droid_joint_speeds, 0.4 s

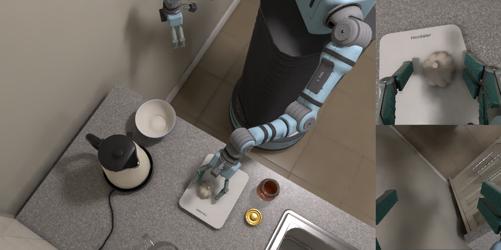R joints 69 -15 46 -6 -115 12, 536 -85 96, 0 0 -100, 0 100 0, 120. L joints 38 34 73 13 -76 -157, 558 514 49, 53 37 -76, 57 -82 0, 81. Torso joints 370. Camera 650 716 1280, -6 -33 -94, -97 23 -2

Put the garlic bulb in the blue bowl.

[0.00, 0.00, 0.00, 0.00, 0.00, 0.00, 0.00, 0.00, 0.00, -0.01, 0.00, 0.00, 0.00, 0.62, 0.000]
